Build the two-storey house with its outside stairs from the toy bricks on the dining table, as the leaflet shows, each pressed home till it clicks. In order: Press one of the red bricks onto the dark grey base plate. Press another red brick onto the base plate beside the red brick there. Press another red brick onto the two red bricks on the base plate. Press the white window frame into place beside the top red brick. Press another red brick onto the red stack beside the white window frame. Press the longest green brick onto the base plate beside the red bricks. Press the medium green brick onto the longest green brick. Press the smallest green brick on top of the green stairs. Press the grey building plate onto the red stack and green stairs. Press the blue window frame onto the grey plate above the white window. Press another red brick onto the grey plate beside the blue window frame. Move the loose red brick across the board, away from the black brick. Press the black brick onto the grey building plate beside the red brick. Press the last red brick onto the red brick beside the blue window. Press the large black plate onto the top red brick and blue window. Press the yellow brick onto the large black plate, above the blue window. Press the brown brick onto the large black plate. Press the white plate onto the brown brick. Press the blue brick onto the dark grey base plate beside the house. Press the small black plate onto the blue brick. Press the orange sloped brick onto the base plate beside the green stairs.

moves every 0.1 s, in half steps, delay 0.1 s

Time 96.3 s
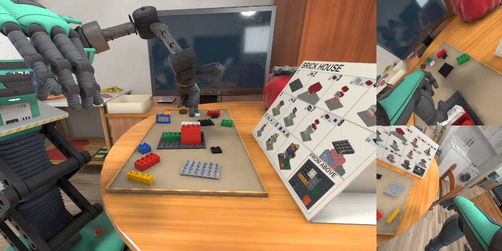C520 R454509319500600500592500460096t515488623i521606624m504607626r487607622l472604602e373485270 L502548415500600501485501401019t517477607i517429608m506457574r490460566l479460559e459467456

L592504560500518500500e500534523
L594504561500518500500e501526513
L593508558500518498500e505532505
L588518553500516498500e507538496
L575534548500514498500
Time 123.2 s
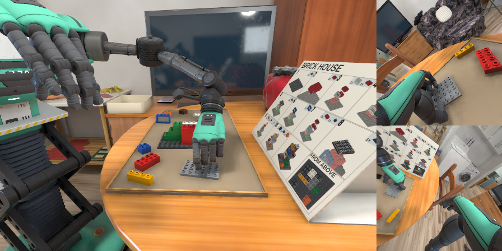C520 R454509318500600500592500460096t515488623i521606624m504607626r487607622l472604602e373484270 L506564358499600497522504597022t516479606i517427608m506457574r490460566l478461559e463492441

hold
L500504500
L500508502
L498514501
L500514502e500500498
L500510500
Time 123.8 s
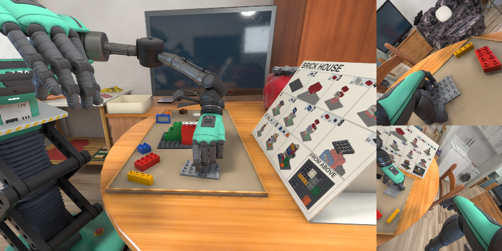C520 R454509318500600500592500460096t515488623i521606624m504607626r487607622l472604602e373484270 L506566358499600497522504597022t516479606i517427608m506457574r490460566l478461559e463493441

hold
hold
hold
Lt500497500i500503500
Lt501495500i501505500
hold
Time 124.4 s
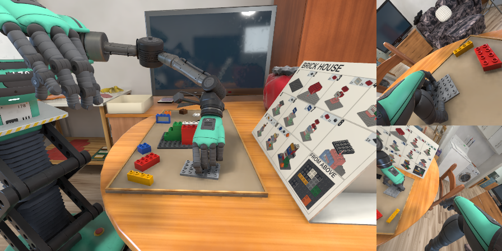C520 R454509319500600500592500460096t515488623i521606624m504607626r487607622l472604602e373484270 L506567358499600497522504597020t517477606i517429608m506457574r490460566l478461559e463493441

Lt500501500i500501500
Lt500498499i500503498m500500499r500500499
Lt500496498i500506497m500500497r500500497l501500497
hold
Lt501494499i501506498m500500497r500500497
Lm500500497r500500497l501500498
Lm500500497l500500498
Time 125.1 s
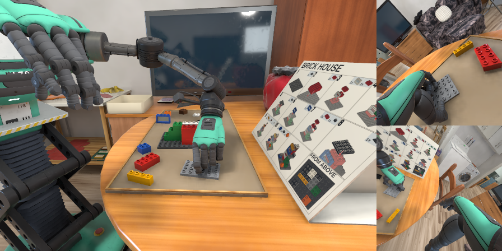C520 R454509318500600500592500460096t515488623i521606624m504607626r487607622l472604602e373484270 L506567358499600497522504597019t517477606i517430608m506457571r490460563l479461556e463493441

Lm500500497r500500497l500500498
Lm500500497l500500498
L500484500m500500497r500499497l500499498
L500452500
L498422510500498500500m500499498l500499498
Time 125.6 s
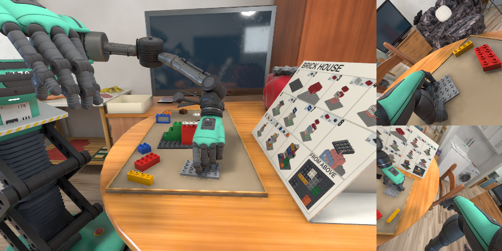C520 R454509318500600500592500460096t515488623i521606624m504607626r487607622l472604602e373484270 L506566358499600497523503597019t517477607i517430608m506457566r490460558l479460553e463493441

L491406529500496500500m500499498r499499499e497446551
L485420558500492500500e491446578
L479448583500488500500e481460598
L474478603500486502500m500499499r500499499l500499499e470478610
L475488609500486502500e459486611
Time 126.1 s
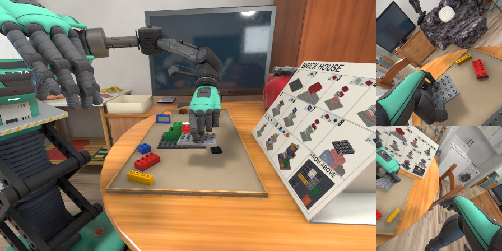C520 R454509318500600500592500460096t515488623i521606624m504607626r487607622l472604602e373485270 L504549365500600497519503598019t517477607i517430608m506456563r490458557l478459551e461481456

L475494609500484502500e453492606
L473498609500484502500e449498596
L476496595500488500500e448504584
L480498578502490500500e455506563
L487506550501494502500
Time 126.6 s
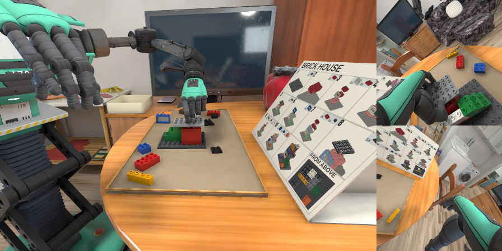C520 R454509319500600500592500460096t515488623i521606624m504607626r487607622l472604602e373484270 L498546394501600495505505600020t517477607i517430608m506455562r490458556l478458550e449480482

L494508523
L499510506
L500508500
hold
hold
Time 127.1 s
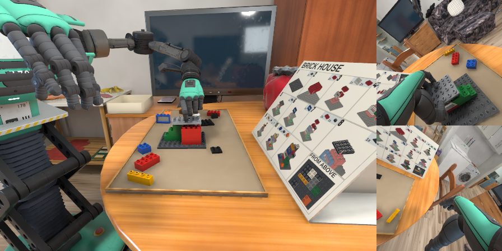C520 R454509318500600500592500460096t515488623i521606624m504607626r487607622l472604602e373484270 L496548401500600496502504600020t517477607i517430608m506455562r490458556l478458550e445481487

L500500500
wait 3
L500504500504502501500
L502508500506506501500
L500510500
L498508500502504500500
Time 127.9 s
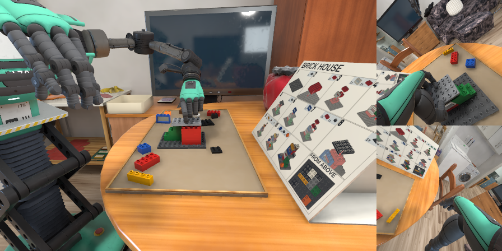C520 R454509319500600500592500460096t515488623i521606624m504607626r487607622l472604602e373484270 L496549401500600497503503600020t517477607i517430608m506455562r490458556l478458550e446481486

hold
L496500499
L499502498
Lt500494498r500499500
L502502499
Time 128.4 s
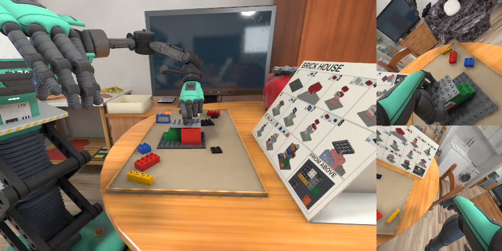C520 R454509319500600500592500460096t515488623i521606624m504607626r487607622l472604602e373484270 L496550401499600499505501600020t517477607i517430607m506455562r490458556l478458550e447481485

L504502501
L503502503
L501502504
L497502503
L496502501
L498502500
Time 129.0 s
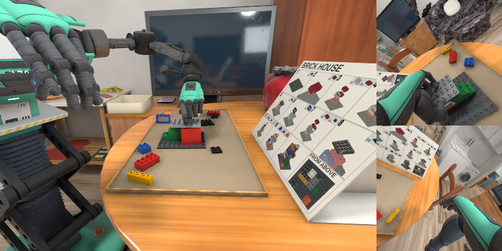C520 R454509318500600500592500460096t515488623i521606624m504607626r487607622l472604602e372484270 L496550401499600499505501600020t517477607i517430607m506455562r490457556l478458550e447481485

L502504500
L502510500
L502518500
L500526502498500500500
L500532502
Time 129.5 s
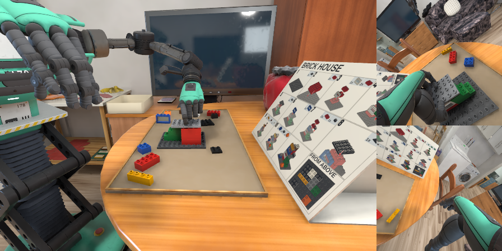C520 R454509319500600500592500460096t515488623i521606624m504607626r487607622l472604602e373484270 L496550401500600498505502600020t517477606i517430607m506455562r490457556l478458550e447482485

L500538502
L500544502
L500544500508500502500
L500542500516500502500
L500540498522500502500e519486474
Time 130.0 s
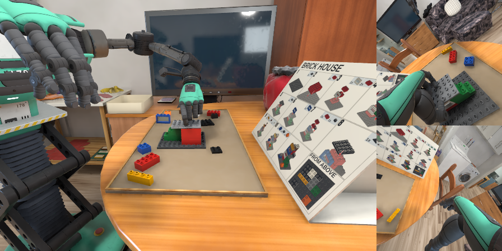C520 R453509319501600500592499460096t515488623i521606624m504607626r487607622l472604602e373484270 L496551401501600497505503600020t517477605i517429606m506455562r490457556l478458550e447482485

L500538498522500502500e519488474
L500540502510500502500e509500488
L501540504497502503500
hold
hold
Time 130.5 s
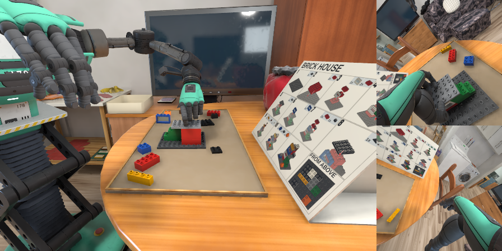C520 R453509319501600500592500460096t515488623i521606624m504607626r487607622l472604602e373484270 L496551400500600500505500600020t517478605i517430605m506455562r490457556l478458550e448481484

L500538502506500501500
hold
hold
L501528504501502502500t500497500i500503501
L500516506497502503500t501500500i500501500
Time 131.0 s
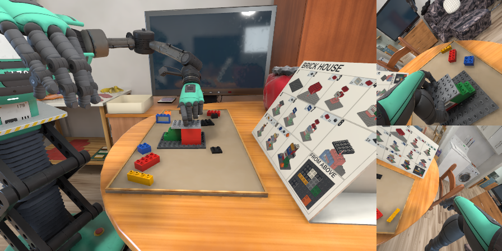C520 R453509319501600500592500460096t515488623i521606624m504607626r487607622l472604602e373484270 L496551400501600500505499600020t517478605i517430605m506455562r490457556l478458550e448481484

L500504506t500501500i500499500
L499494504t500503501i500499500
L499490504i500499500
hold
Lm500500501
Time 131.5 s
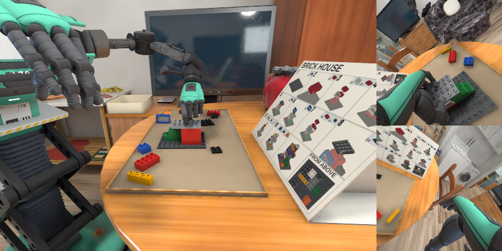C520 R454509318500600500592500460096t515488623i521606624m504607626r487607622l472604602e373484270 L496551401499600499505501600023t517480606i517428605m506455562r490457556l478458550e447481485

Lt499501500i499498501m500501505r500500503l500501501
Li499498502m500501506r500502506l501502505
Li499498502m500500506r500504505l501503505
L500498500t500498500i500502501m500501507r500502507l501502507
L500488500t500496500i500504501m500501506
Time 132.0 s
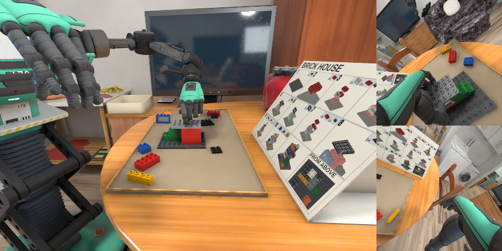C520 R454509319500600500592500460096t515488623i521606624m504607626r487607622l472604602e373484270 L496550401499600499505501600025t516481606i516426607m506456569r490459561l479461555e447481485

L497478503i500504500
L485480525i500503500
L470492552500502500500t500498500
L458504578500504500500t501500500
L450512591500506500500t501496499i501505498m500500498r500500498l500499499
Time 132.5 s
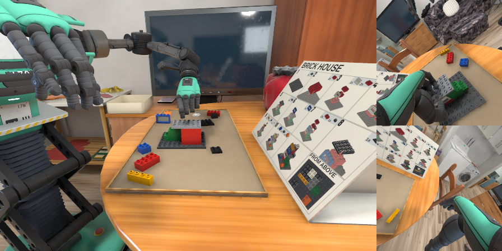C520 R454509318500600500592500460096t515488623i521606624m504607626r487607622l472604602e373484270 L492547408500600499506501600017t516476606i517431607m506457574r490460566l479461559e443481490

L446518598500506500500t500501500i500501500m500499500r500501500l500499500
L444518597t500497500i500503500m500500499r500500499
L444518597502506500500t500500501i500498501m500500501r500500501l500500501
L446518598502506500500
L447518596501506502500e412528531
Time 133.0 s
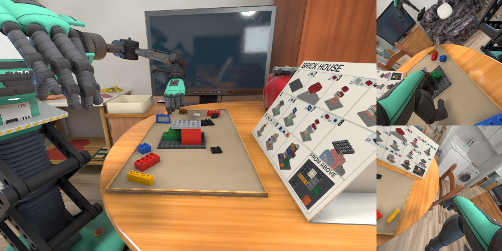C520 R454509319500600500592500460096t515488623i521606624m504607626r487607622l472604602e373484270 L479551432501600499511501599014t517474606i517433607m506457574r490460565l479461559e422487505

L450518591
L458518576500504502500
L467516558502504500500
L481512532
L493512513
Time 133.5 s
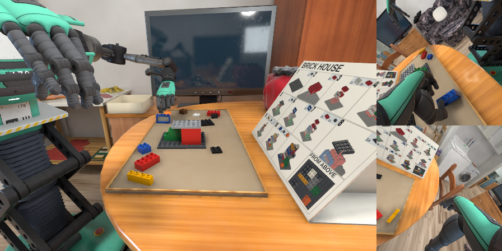C520 R454509319500600500592500460096t515488623i521606624m504607626r487607622l472604602e373484270 L469555451501600500514500599016t517475607i518432607m506456574r490460566l478461560e403493511

L500510502
hold
L500502500
L500502500
hold
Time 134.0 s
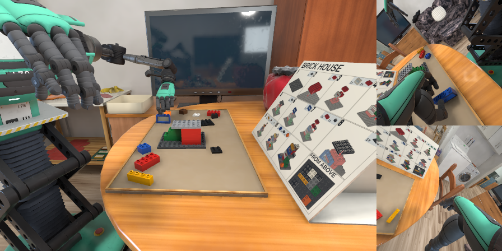C520 R454509319500600500592500460096t515488623i521606624m504607626r487607622l472604602e373484270 L468557452500600500514500599016t517475607i518432607m506456574r490460566l478461560e402493511

hold
hold
L500506498t500495500i500505501
L500512498
L500514500500500502500i500505500
L500512500i501506500
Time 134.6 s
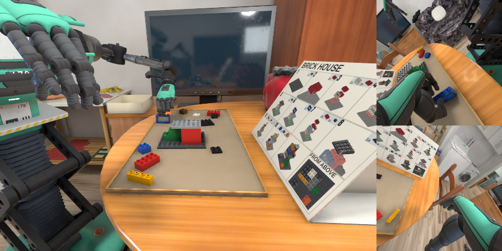C520 R454509319500600500592500460096t515488623i521606624m504607626r487607622l472604602e373484270 L468559452500600500514500599009t517471607i518436608m506456574r490460566l478461560e403492511

L500508500t501498500i501506500
Li501506500
Lt500497500i500506500
Lt500499499i500503498
Lt500493496i501507495m500500498r500500498l501500498
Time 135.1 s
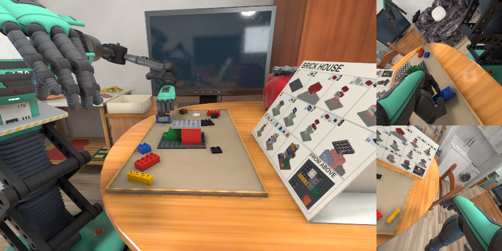C520 R454509319500600500592500460096t515488623i521606624m504607626r487607622l472604602e373484270 L468560452500600500514500599004t517469607i518443609m506457574r490460566l478461560e404492511

Lt501488493i502511492m500500497r500500497
Lt502487493i503513492m500500497r500500497l501500497
Lt501486493i503516491m500500497r500500497
Lm500500497r500500497l500500498
Lm500500497r500500497l500500498
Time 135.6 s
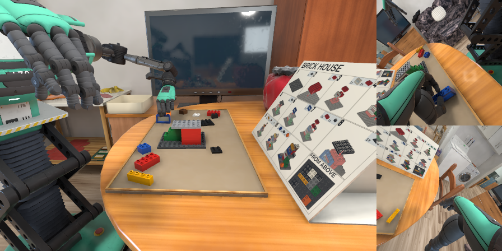C520 R454509319500600500592500460096t515488623i521606624m504607626r487607622l472604602e373484270 L468560452500600500514500599003t518468607i518442609m506456571r490460562l479461557e404492511

hold
Lm500500497r500499497l500499498
hold
L500484500m500500497r500499498l500499498
L503454497
L513430481t501486492m500499498r499499498l500499498
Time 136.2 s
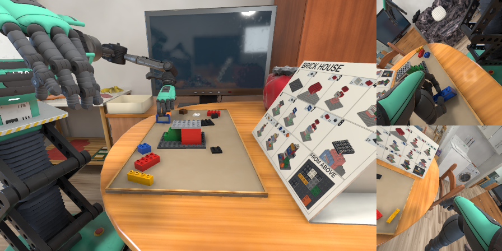C520 R454509318500600500592500460096t515488623i521606624m504607626r487607622l472604602e373484270 L469560452499600500514500599003t518468607i520442609m506456566r490459558l479460553e404492511

L527426457500498500500
L543440435500496500500
L555460421500494500500t502486491m500499499r500498499
L559474414498494500500
L559480412498494500500
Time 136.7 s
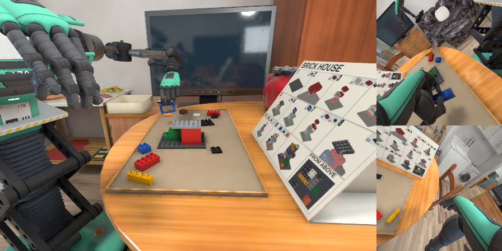C520 R454509319500600500592500460096t515488623i521606624m504607626r487607622l472604602e373484270 L475545442500600500512500599003t517468607i520443609m506455563r490458556l478459551e414489509

L560482410499494498500
L560484410500492498500
L559484412500492498500e580472444
L559486414499494498500e573468440
L552486424499494498500
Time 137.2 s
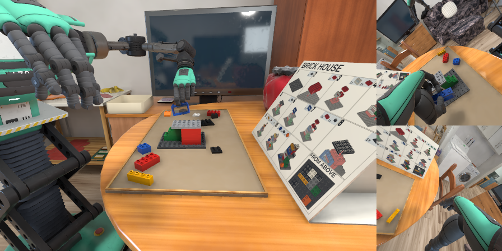C520 R454509319500600500592500460096t515488623i521606624m504607626r487607622l472604602e373484270 L490540420499600500506500600004t518467607i520442609m506455563r490457556l478459551e435483497

L540492438
L527498459
L513506483499498498500
L505508497
L500506502
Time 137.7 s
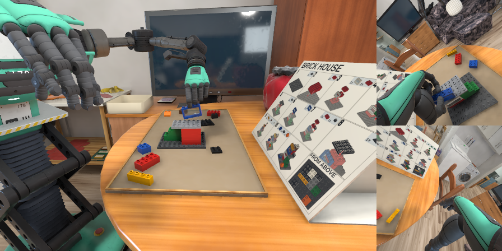C520 R454509318500600500592500460096t515488623i521606624m504607626r487607622l472604602e373484270 L500538404500600499503501600004t518467607i520442609m506455563r490457556l478459551e446479486

L500504502
hold
L500502500
hold
hold
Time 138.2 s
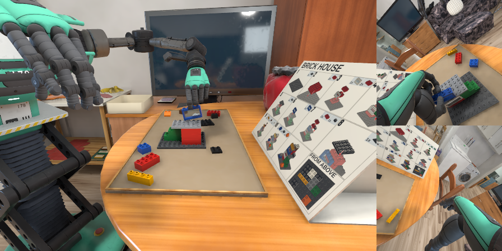C520 R454509318500600500592500460096t515488623i521606624m504607626r487607622l472604602e373484270 L501539404500600499503501600004t518467607i520442609m506455563r490457556l478459551e446479487

L500502500500498506500
L500502500501498513500
L502502500502496515500
L502502500502496515500
L502502500502496515500t503486492
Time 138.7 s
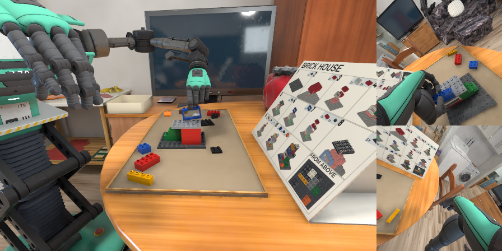C520 R454509318500600500592500460096t515488623i521606624m504607626r487607622l472604602e373484270 L500540404493600500501500600004t518467607i520442609m506455563r490457556l478459551e447479485

L502502499500496515500
L502502499500496515500
L500502498500496515500
L500502498502498509500
L500504500
